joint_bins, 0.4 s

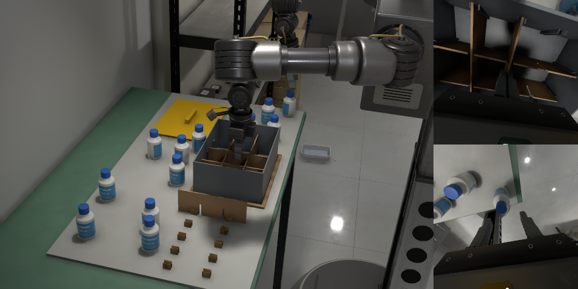R joints 100 39 -116 126 -70 7 -5, 373 -261 987, -21 0 -98, -1 -100 0, 59. L joints 93 23 -118 110 -64 -7 -4, 460 178 922, 0 0 -100, 2 -100 0, 2. Torso joints 826. Base. Camera 140 1561 1824, 23 -82 -52, -96 -28 2

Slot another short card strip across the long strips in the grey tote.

128 128 128 128 128 128 128 138 126 128 128 126 129 127 126 39 128 128 128 128
